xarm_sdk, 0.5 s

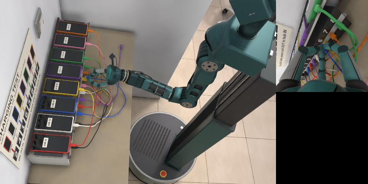R 536 128 86, 86 37 -36, -33 -14 -93, 3, tips 0 -2 147, 12 7 151, -12 7 151. Base. Camera 205 733 1228, 7 -49 -87, -89 -41 17
arm.set_servo_cartesian([536.4, 128.4, 86.1, -111.2, 0.2, -66.9])
arm.set_gripper_position(19)
arm.move_thumb(0.0, -2.4, 147.3)
arm.move_index(11.7, 6.8, 151.3)
arm.move_middle(-12.0, 6.9, 151.1)
base.move(0.0, 0.0, 0.0)

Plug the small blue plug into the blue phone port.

arm.set_servo_cartesian([524.8, 125.4, 116.7, -110.9, -0.2, -66.4])
arm.set_gripper_position(0)
arm.move_thumb(0.0, -2.5, 146.4)
arm.move_index(-1.2, -0.6, 143.5)
arm.move_middle(0.7, -0.3, 143.4)
base.move(-0.1, 0.0, 0.0)
